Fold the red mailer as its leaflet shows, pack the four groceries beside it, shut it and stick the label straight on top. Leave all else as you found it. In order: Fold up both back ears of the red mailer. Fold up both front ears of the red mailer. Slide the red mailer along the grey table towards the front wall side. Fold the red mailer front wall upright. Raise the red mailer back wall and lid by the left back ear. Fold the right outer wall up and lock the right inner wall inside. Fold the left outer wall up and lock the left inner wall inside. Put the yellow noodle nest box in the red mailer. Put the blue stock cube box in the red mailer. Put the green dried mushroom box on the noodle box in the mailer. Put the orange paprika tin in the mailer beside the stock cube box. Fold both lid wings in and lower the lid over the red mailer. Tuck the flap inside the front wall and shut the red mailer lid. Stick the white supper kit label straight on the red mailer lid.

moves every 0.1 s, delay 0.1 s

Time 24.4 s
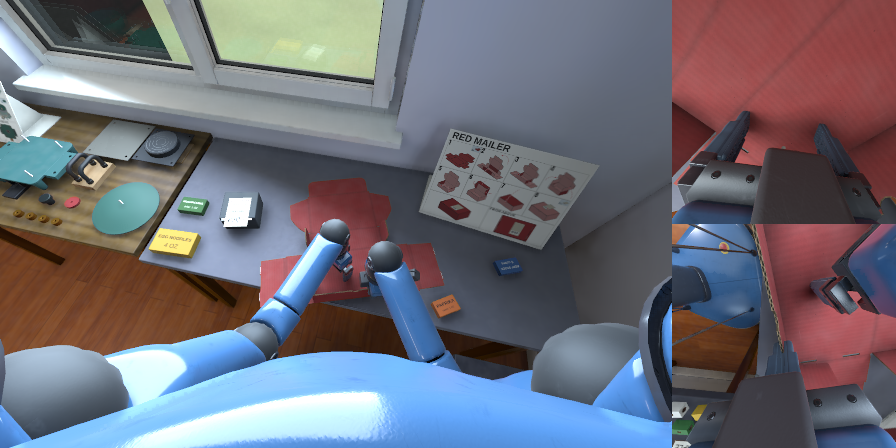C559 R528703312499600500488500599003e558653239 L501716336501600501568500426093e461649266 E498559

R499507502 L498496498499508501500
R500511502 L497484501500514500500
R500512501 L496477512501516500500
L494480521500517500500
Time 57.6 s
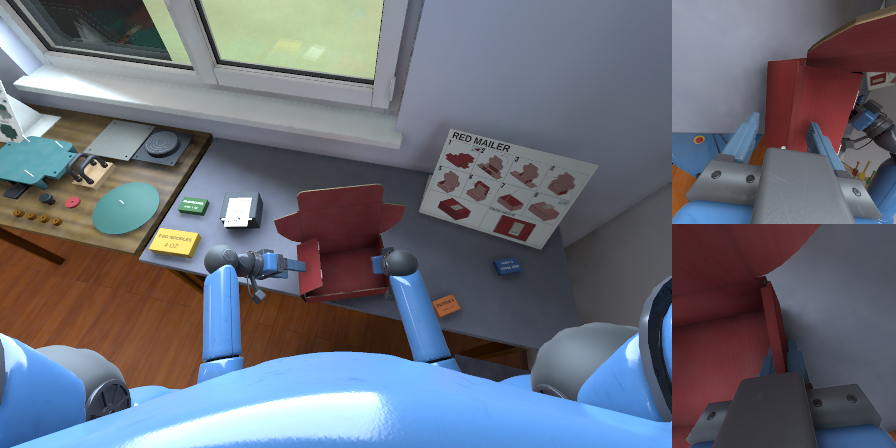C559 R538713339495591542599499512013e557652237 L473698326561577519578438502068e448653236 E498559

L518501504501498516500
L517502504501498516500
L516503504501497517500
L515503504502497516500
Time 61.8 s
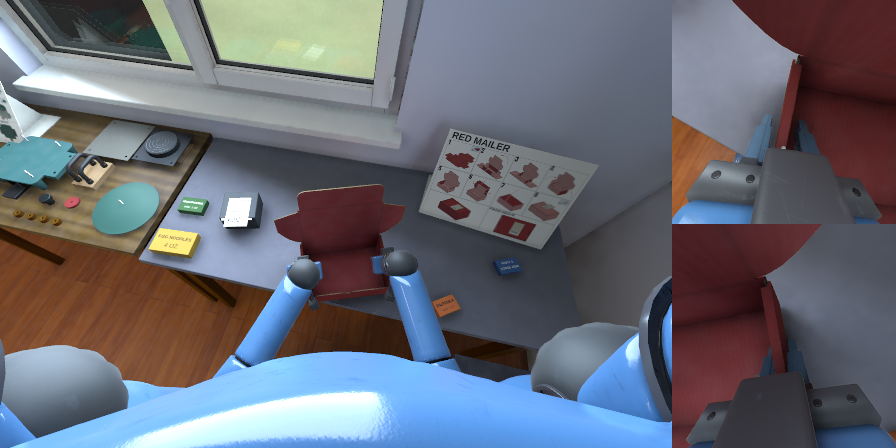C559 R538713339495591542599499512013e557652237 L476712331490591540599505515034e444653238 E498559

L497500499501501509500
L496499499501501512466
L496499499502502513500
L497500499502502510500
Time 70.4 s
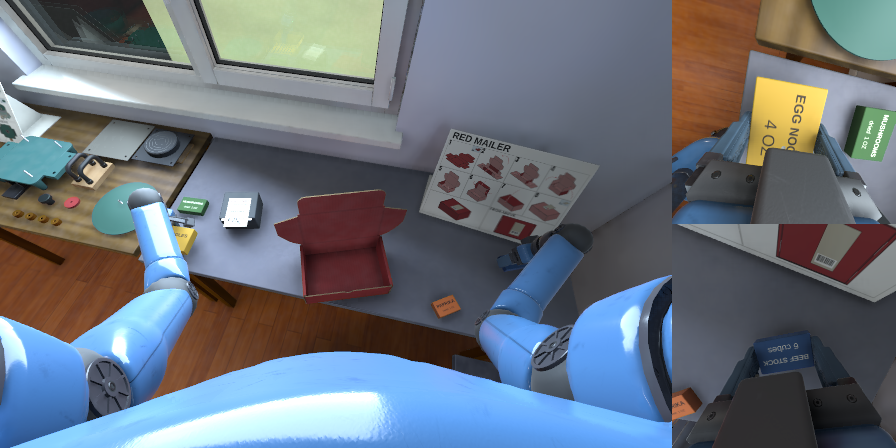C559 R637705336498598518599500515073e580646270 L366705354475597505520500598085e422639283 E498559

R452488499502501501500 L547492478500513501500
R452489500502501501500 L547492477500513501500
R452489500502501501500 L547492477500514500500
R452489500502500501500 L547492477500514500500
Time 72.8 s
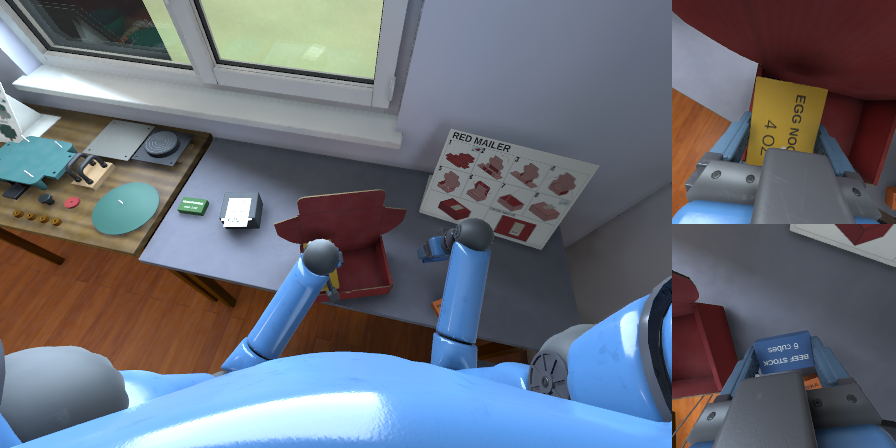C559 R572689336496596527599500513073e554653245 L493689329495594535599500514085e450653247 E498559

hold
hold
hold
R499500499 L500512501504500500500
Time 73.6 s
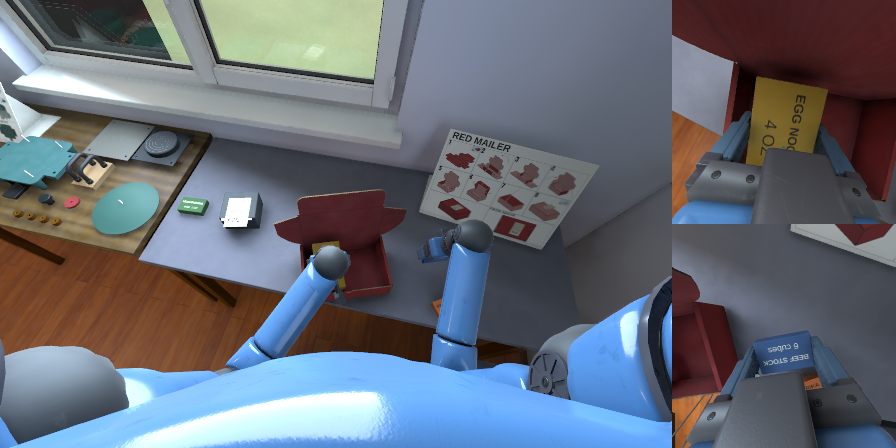C559 R572689335496596528599500513073e554653244 L495701331495594535599500513085e451653248 E498559

R499501499501500500500 L500537500493500499500
R499501498 L500526500
R498500497 L500512499
R498499497 L500503499
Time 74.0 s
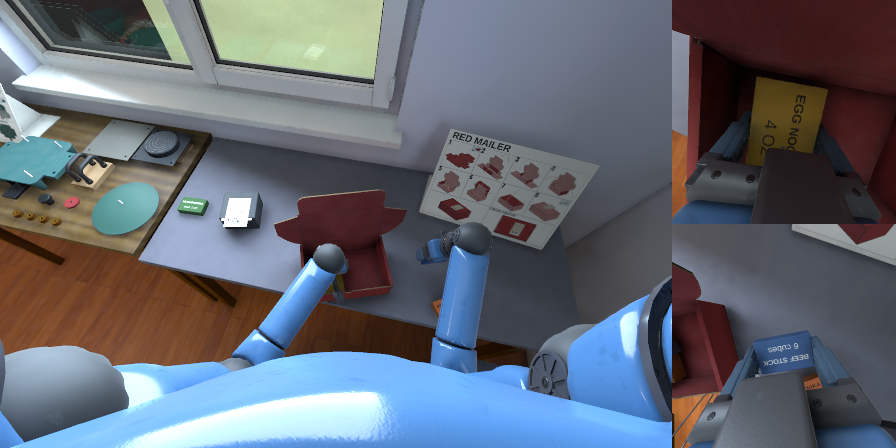C560 R571689334496596529599500513073e553653242 L495714331497597526599500513085e452652250 E498559

R498499498501500500500 L499501499500501500509
R498500499 L500500500
R498501498
hold
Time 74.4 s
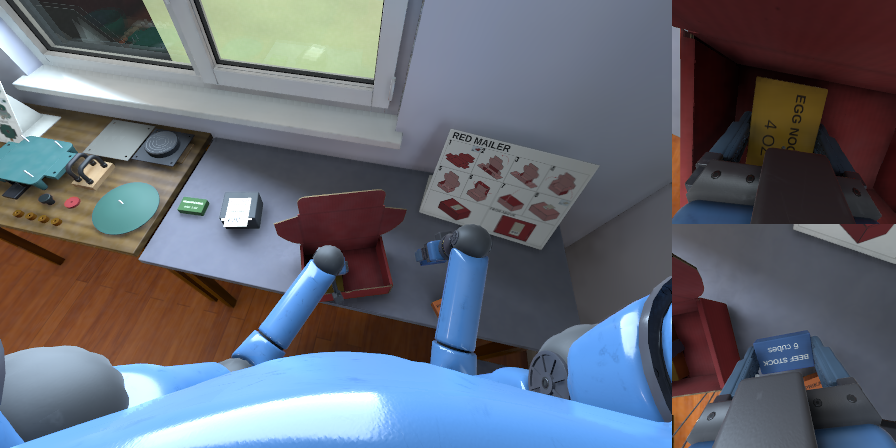C559 R571689334496595530599500513073e553653241 L495715331497597526599500512085e452652250 E498559

R496500497 L500499500
R479499493499500500500 L499495500
R462499490497500500500 L499489500
R454499489496500500500 L499476499
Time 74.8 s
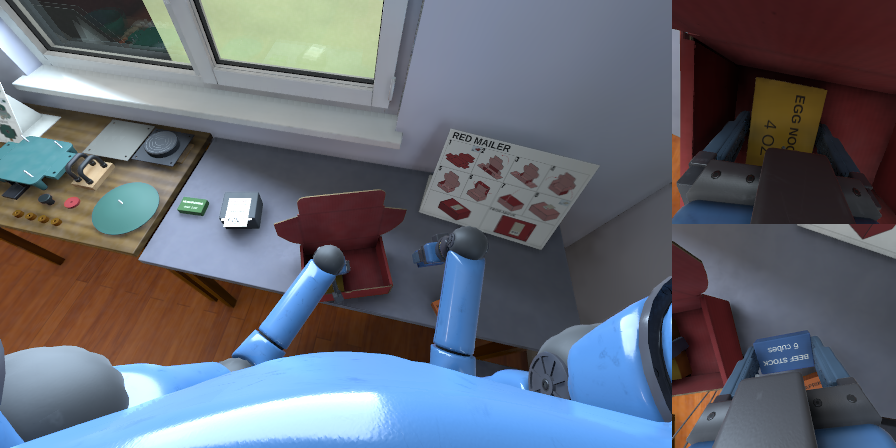C559 R564689331496596529599500512073e553653238 L495713331497597526599500512094e452652250 E498559

R453499489496500500500 L500464500
R453499489496500500500 L501459500
R453499489496500500500 L497461500500498500497
R454500489496500500500 L478473497499492499500
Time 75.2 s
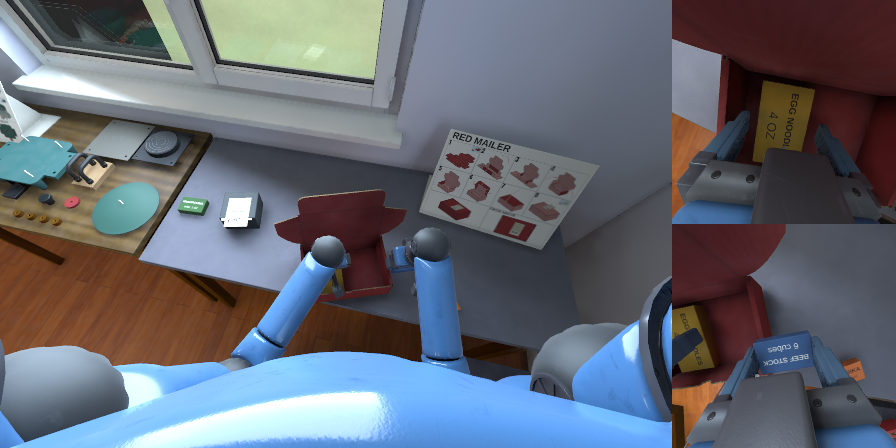C559 R544689326498597523599500512073e556652237 L495698331497597526599500512094e453652250 E498559

R455503489496500500500 L457487494499486498500
R459513491497500500500 L446495493499484498497
R467524493 L445497495499483499500
R482532496 L446498497498482499497
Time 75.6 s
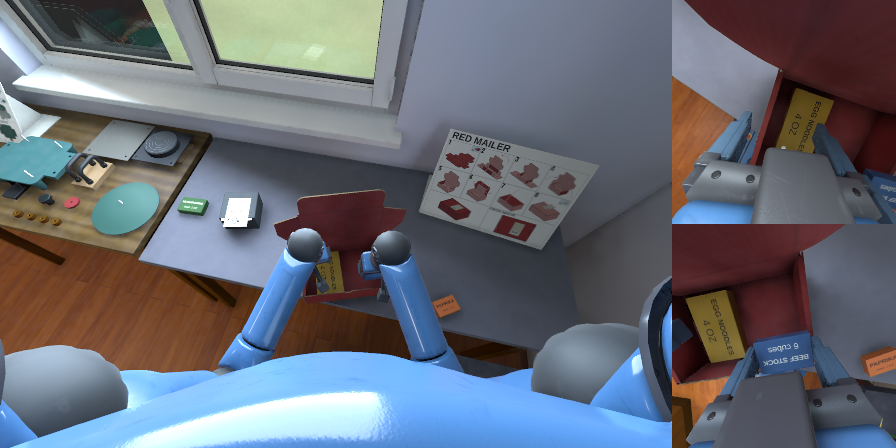C559 R526693322499598518599499512073e557653240 L477692329495597524595497532088e447653243 E498559

R495537499 L447499499499481499500
R501539500 L447500501499481499497
R501536500 L447501504499481499500
R500525500 L446502506498481499497
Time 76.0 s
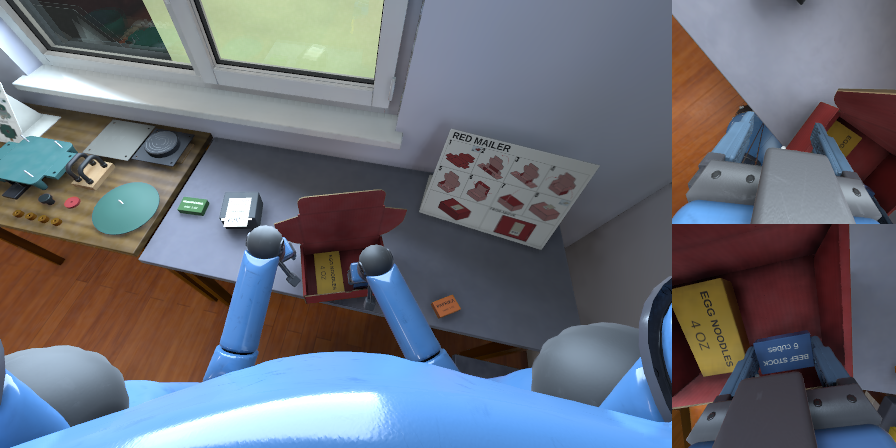C559 R523709322498598518599500512073e558653239 L453691329491598520582496557082e446653240 E498559

R499512500 L445502507498481499500
R500504500 L446503509499481500497
R500501500499500500512 L447504511499481500500
L447504513499482500500
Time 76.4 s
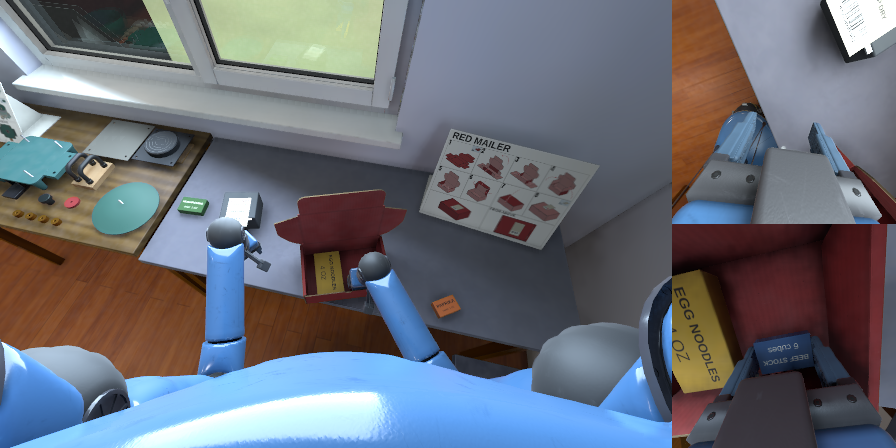C559 R523715322498598518599500512073e558653239 L430693332489598515562496578076e446653247 E498559

L447504514498482500500
L448505515498481500500
R500499500 L448505516499481501500
R500495500 L448504517499482501500
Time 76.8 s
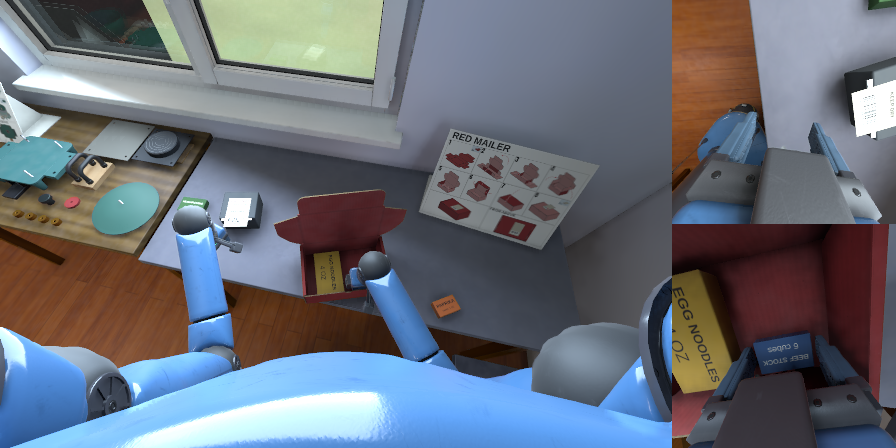C559 R523715322498599517599500512085e558653239 L410694337487599509541497591076e442652257 E498559

R500489500 L448503517499482501500
R500476500 L448503518499483501500
R500464499 L449503518500483501500
R500458500 L449502518500483501500
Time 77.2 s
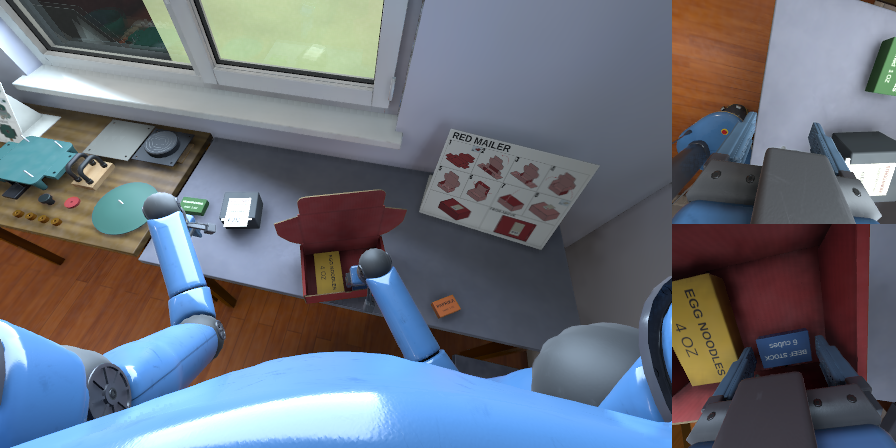C559 R523707322498598517599500512085e558653239 L384696345484599503513499599076e429645275 E498559

R503460500500499500503 L450501516500484501500
R521473500500496499500 L459500513500487501500
R540487500499493499500 L471499509500491501500
R550496500499491499500 L486498505
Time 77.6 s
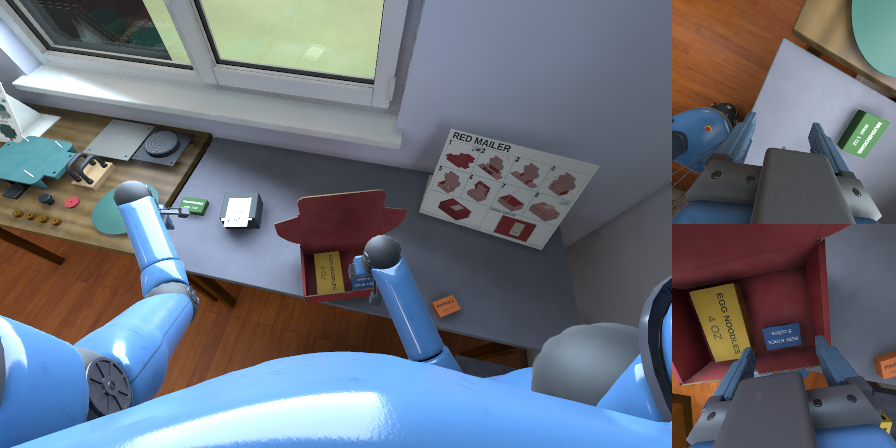C559 R529693321498599517599499516085e558653238 L365697351484599498490500600076e418636286 E498559

R551499499499490499500 L497498502500499501500
R551501498499490499500
R550502498499489499500
R550504499500489499500
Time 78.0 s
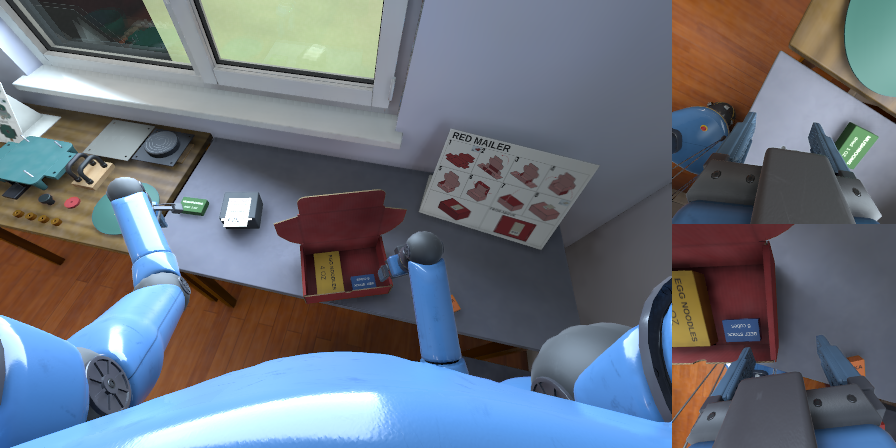C559 R548692321496599515596500529088e555652235 L362697352483598498488500599076e417635287 E498559

R550506499500490499500
R550507499500490500500 L500500500
R550507499500490500500 L500500500
R550507500501490500500
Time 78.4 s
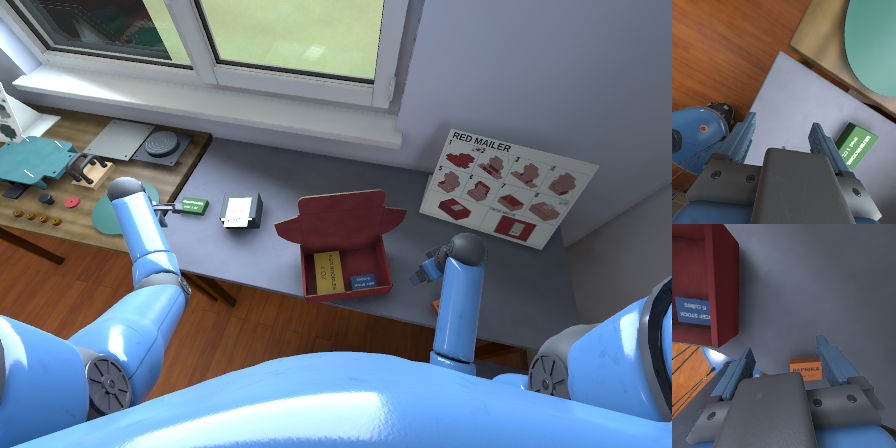C559 R570694321493599514590500544088e552652237 L363697352483598498488500599076e417635287 E498559

R548506500501491500500
R539503501501493500500
R528502501501495500500
R515501500
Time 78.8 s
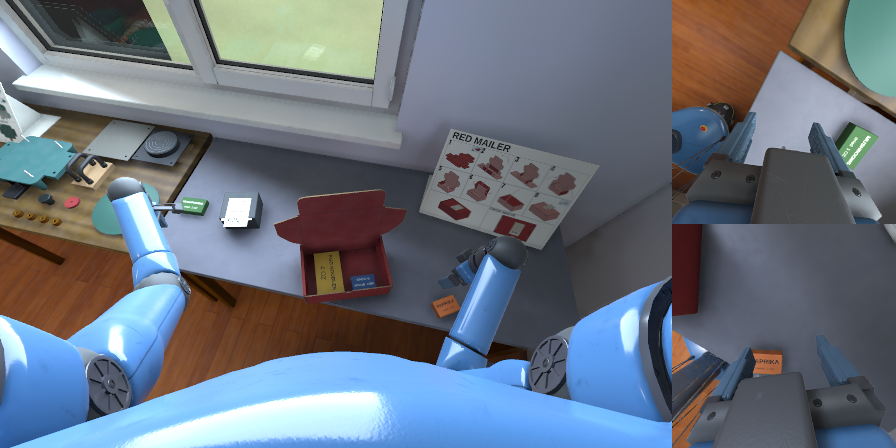C559 R590697321490598515583500556088e555653246 L362697352483598498488500599076e417635287 E498559

R506500500
R501500500
hold
B500501499
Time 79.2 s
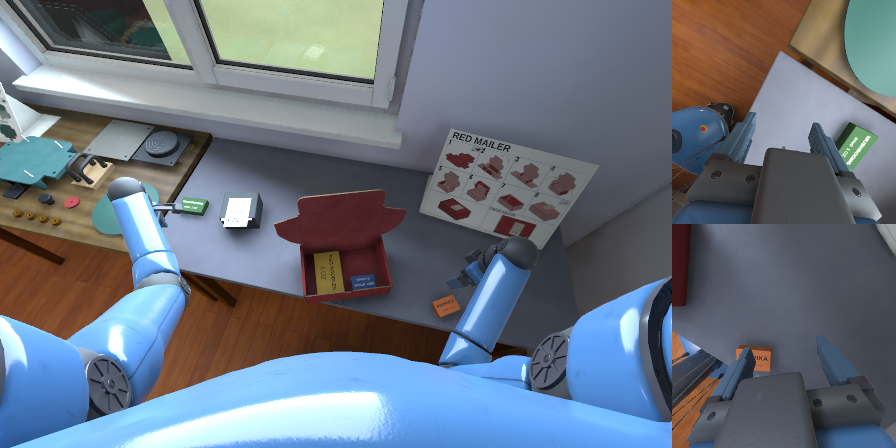C559 R593697321490598515582500557088e555653247 L362697352483598498488500599076e417635287 E498559

B502509490
B505523474
B510537457
B513547446
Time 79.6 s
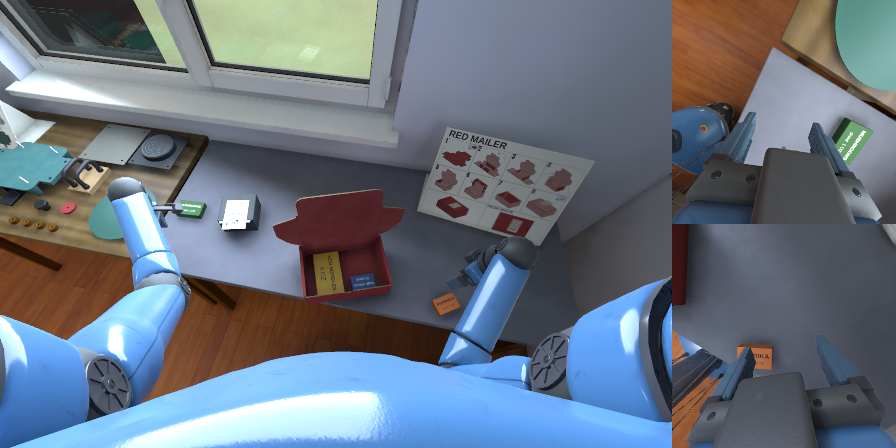C559 R592697321489598515582500557088e551653247 L361696352482598498488500599076e413635289 E498559

B514551442
B513549445
B510539455
B507525469
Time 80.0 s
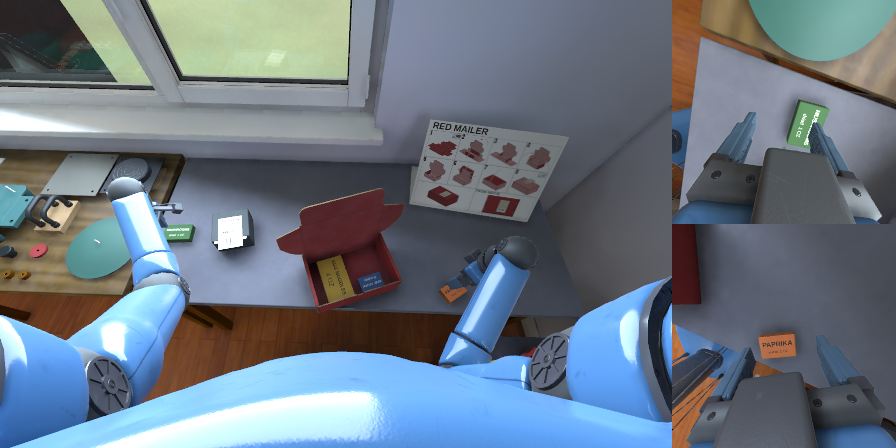C559 R594696321491598515582499557088e556653246 L363698352483599498488500599076e418635288 E498559

B503509487
hold
hold
hold
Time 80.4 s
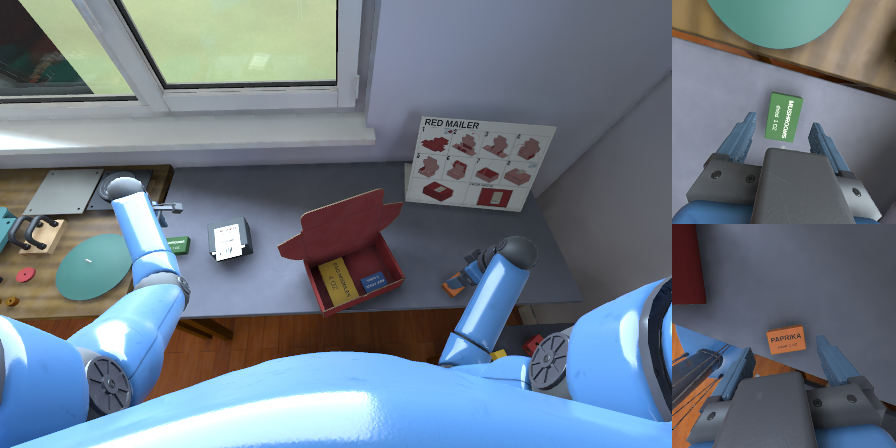C560 R593697321490598515582500557088e555653246 L362697352483598498488500599076e417635286 E498559

hold
hold
hold
hold
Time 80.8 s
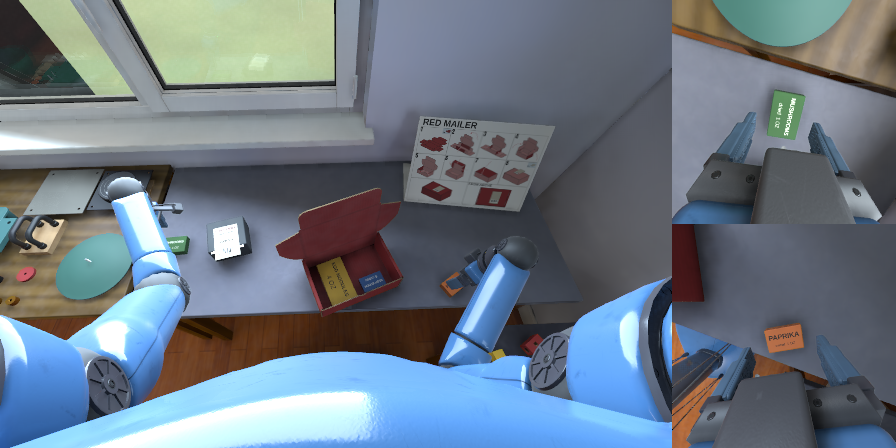C559 R593697321490598515582500557088e556653247 L363697352483598498488500599076e417635287 E498559

hold
hold
R501518499500501500497 L502517502
R501535499499502500496 L503534505500501500497
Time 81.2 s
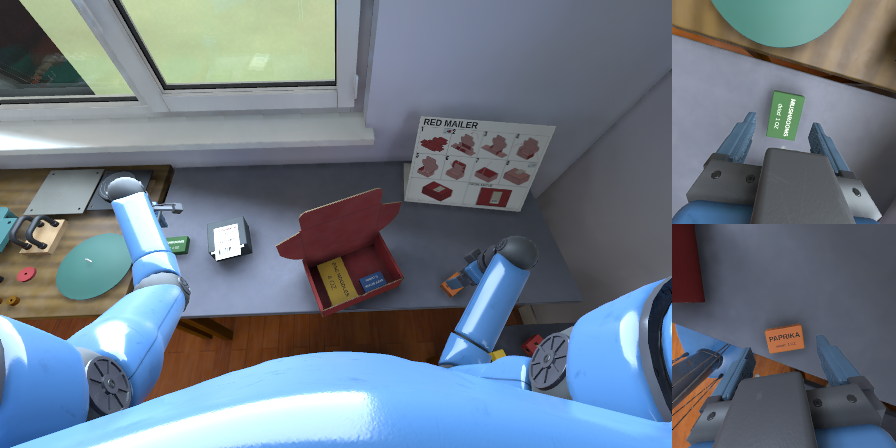C559 R593697321490598515582500557088e555653247 L362697352483598498488500599076e417635287 E498559

R501534499 L502533504
R501525500500501500497 L500524502
R500521499 L500520500
R500519499501500500497 L501518499500500500497
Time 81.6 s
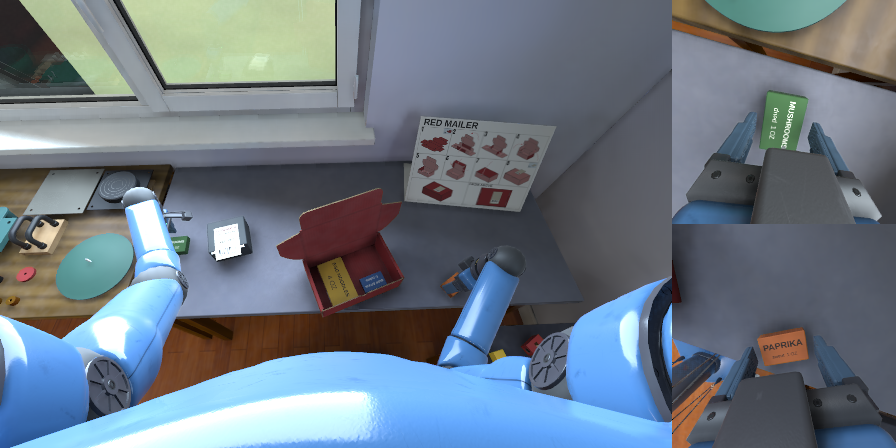C560 R594711320490598514583501555081e555653246 L363711353483598498489500599073e416632290 E498559

R500511499 L500511499
R500503500500500500497 L500504500501500500497
hold
R500499500500500499497 L500500500500500500497
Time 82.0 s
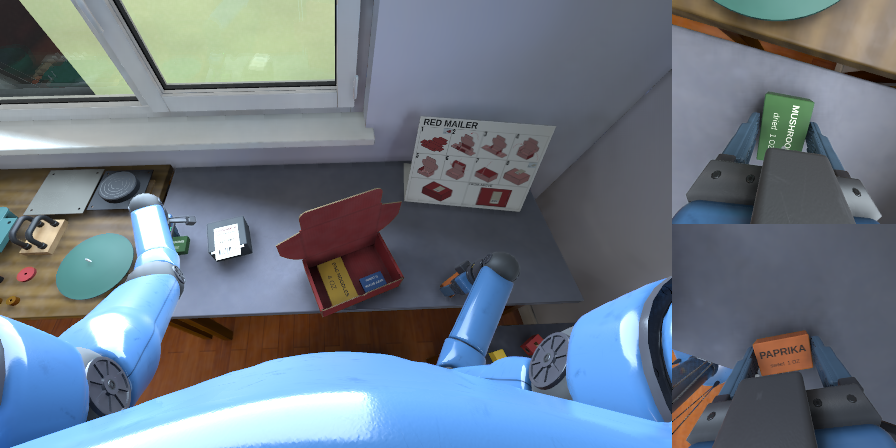C559 R594716321490598515583500555075e555653246 L363715353483598498489500599067e415632291 E498559

L500499500
R500500500500500500497 L500499500500500500497
hold
L500500500500500500497
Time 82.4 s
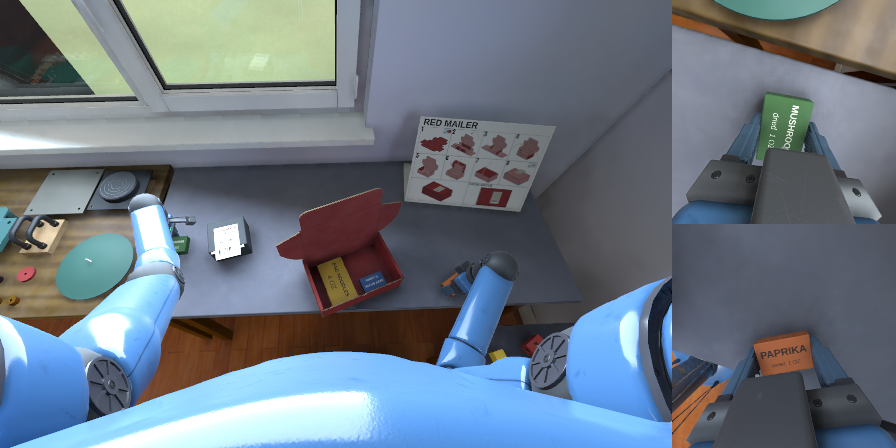C559 R594715321491598515583500555071e554653246 L363715353483598498489500599061e415631291 E498559

hold
L500500500500500500497
hold
hold
R500495500 L500495500
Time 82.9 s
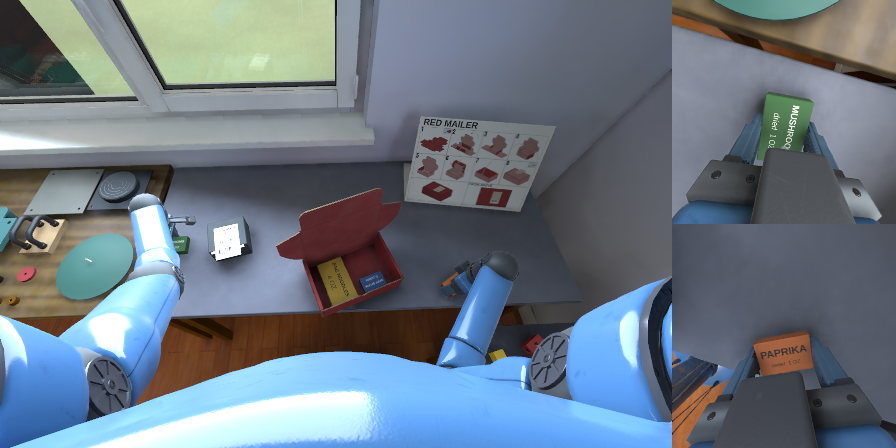C559 R594715321491598515583500555071e554653246 L363715353483598498489500599058e415631291 E498559

R500489500 L500489500
R500479500 L500479500
R499471502500501500500 L500473500
R491473514501507501500 L500480499
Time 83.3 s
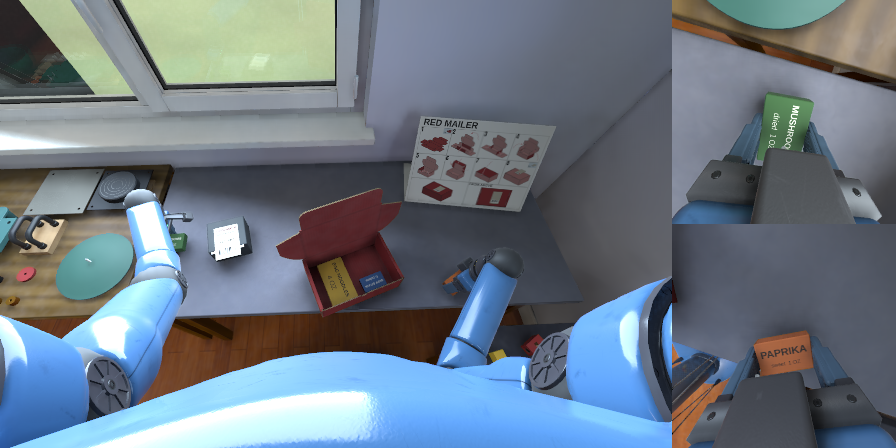C559 R593707321491598515584500555071e554653246 L363707353483598498489500599058e416634289 E498559

R482480528502513501500
R478483535503515501500
R477483536503516501500
R478483536503516501500 L500500501
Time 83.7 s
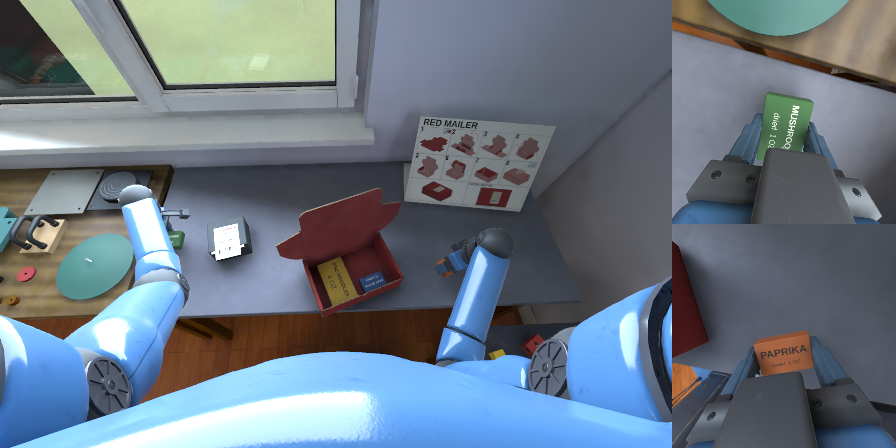C559 R586700333493598519592499539071e556653249 L363705353483598498489500599058e417634288 E498559

R478483535504516501500
R478483534504516502500
R479483533503515502500
R483486527502512501500
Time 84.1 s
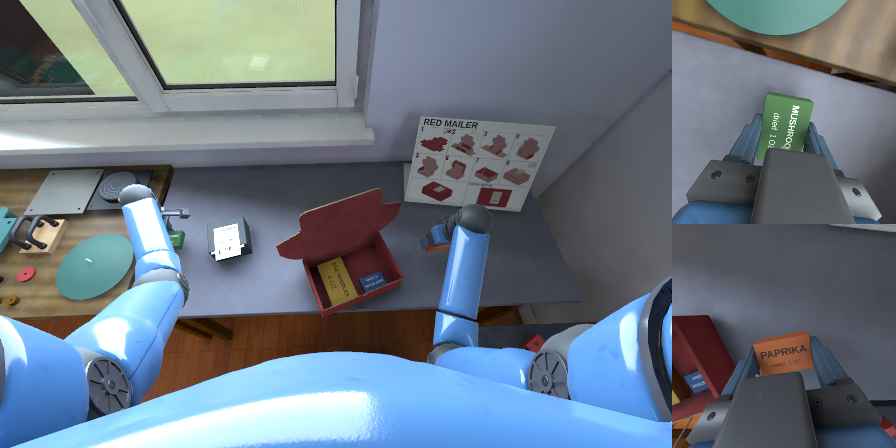C559 R576692348497597525599499515071e558652256 L363705353483598498489500599058e416634288 E498559

R487490520502509501500
R493495510
hold
R500500499500500500500
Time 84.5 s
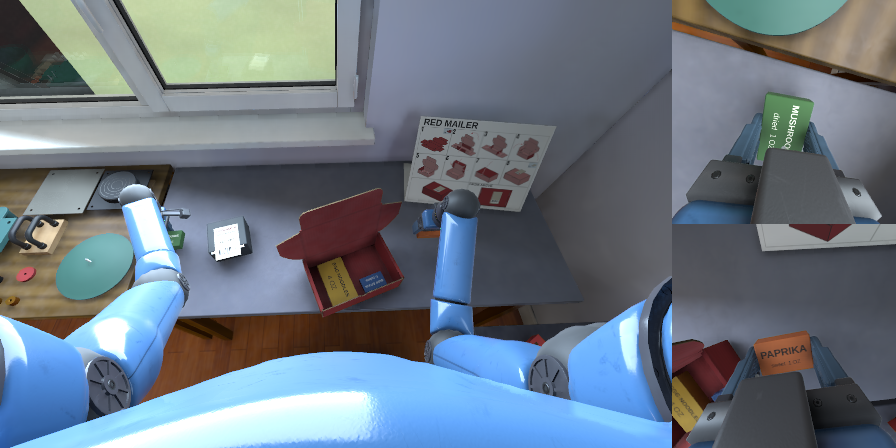C559 R572689355499596528600500504071e558651263 L363706353483598498489500599058e417634288 E498559

hold
hold
R500499500 B497496505
B492489512
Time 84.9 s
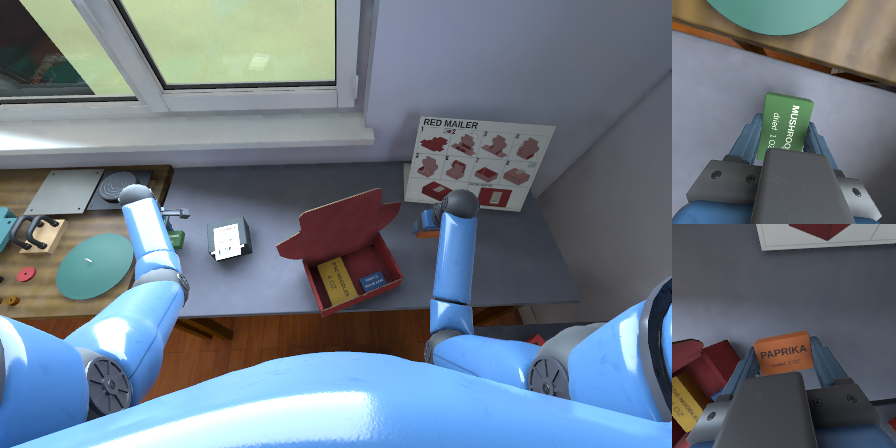C560 R572689355499596527600500504071e558651262 L364706353483599498489500599058e417634288 E498559

B486480521
B481473528
B477466535
B474461540
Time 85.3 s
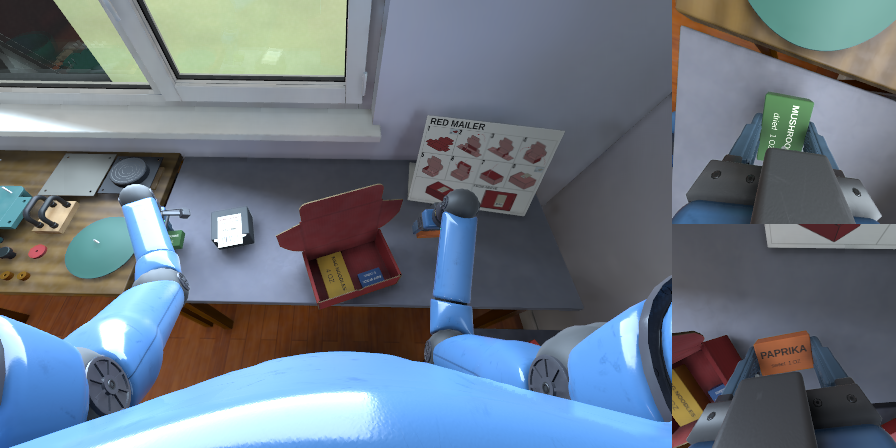C559 R572689355499596527600500504071e558651263 L364706353483599498489500599058e417634288 E498559

B472458543
B472458544
B472458544
B473460543
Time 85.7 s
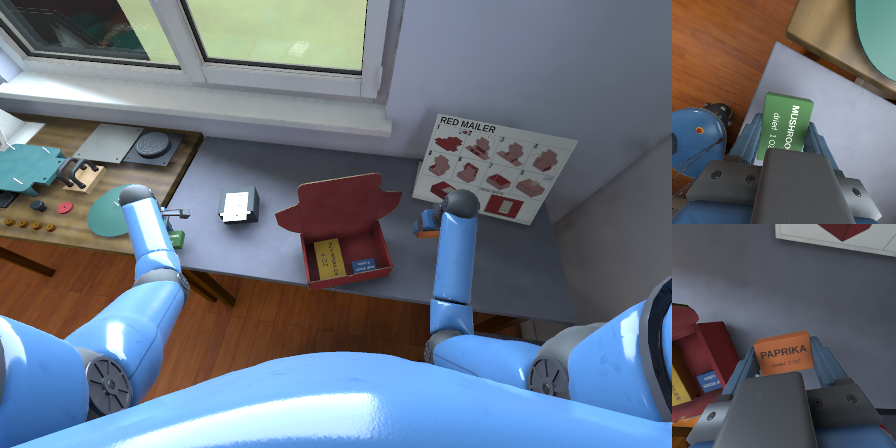C559 R572689355499596528600500504071e556651264 L363705353483598498489500599058e415634291 E498559

B475463539
B479468534
B483474528
B487482520
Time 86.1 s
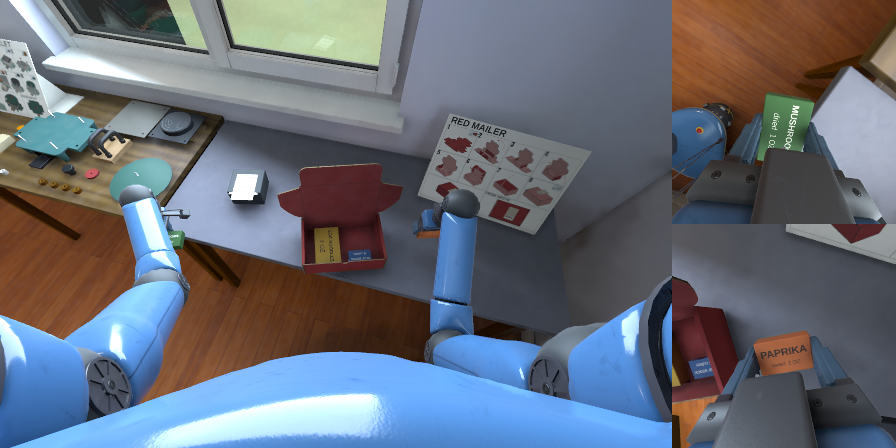C559 R571689356499596528600500504071e557651264 L363705354483598499489500599058e416634289 E498559

B493490511
hold
hold
R499500501
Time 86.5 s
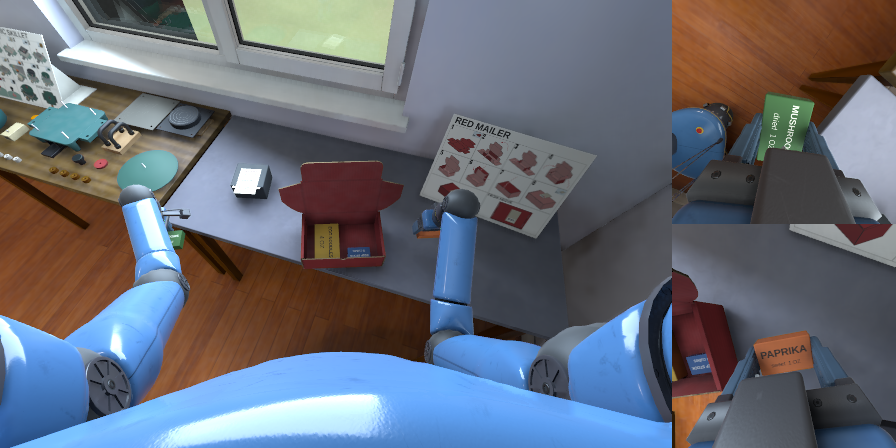C559 R571689355499596528600500504071e557651263 L363705354483598498489500599058e416634289 E498559

hold
hold
hold
hold
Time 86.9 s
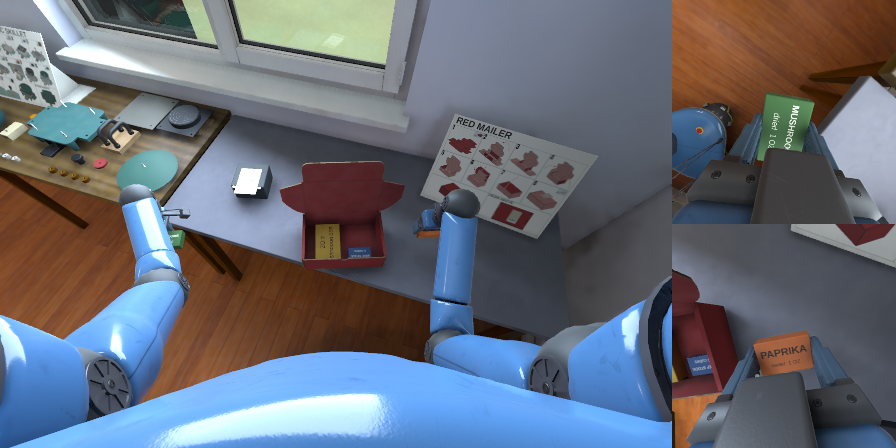C559 R572689355499596527600500504071e558651263 L363705353483598498489500599058e416634288 E498559

hold
hold
L511499501500505500500
L524496501500510500500
